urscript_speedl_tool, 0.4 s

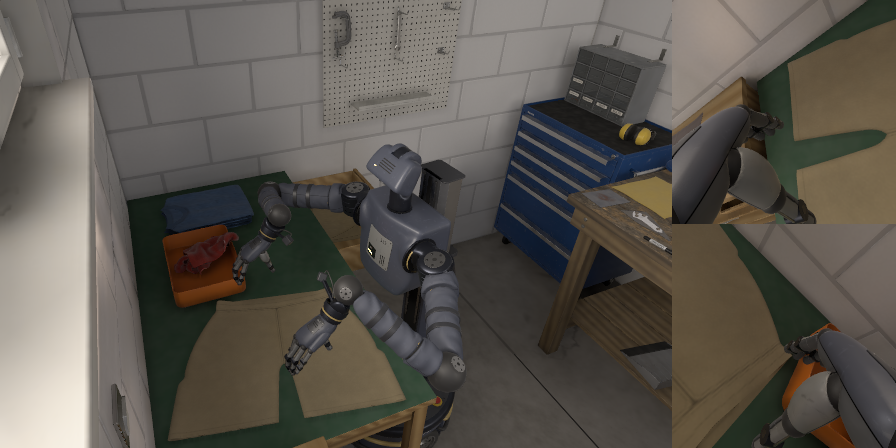R -255 1050 1195, 0 100 0, -87 0 -50, 96, tips 15 -12 123, 21 106 124, 4 106 125, -13 107 122, -28 104 102. L -62 1005 830, 0 100 0, 87 0 50, 96, tips 15 12 123, 21 -106 124, 4 -106 125, -13 -107 122, -28 -104 102. Base. Camera 1333, 0 58 82, 100 -1 0

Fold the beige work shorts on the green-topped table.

speedl(in_tool([0.021, 0.007, 0.000, 0.00, 0.00, -0.04]), a=5) # right
rq_move(0) # right
set_thumb([0.000, 0.000, 0.000]) # right
set_index([0.000, 0.000, 0.000]) # right
set_middle([0.000, 0.000, 0.000]) # right
set_ring([0.000, 0.000, 0.000]) # right
set_little([0.000, 0.000, 0.000]) # right
speedl(in_tool([-0.022, 0.010, -0.001, 0.00, 0.00, -0.05]), a=5) # left
rq_move(0) # left
set_thumb([0.000, 0.000, 0.000]) # left
set_index([0.000, 0.000, 0.000]) # left
set_middle([0.000, 0.000, 0.000]) # left
set_ring([0.000, 0.000, 0.000]) # left
set_little([0.000, 0.000, 0.000]) # left
set_base([0.000, 0.000, -0.077])
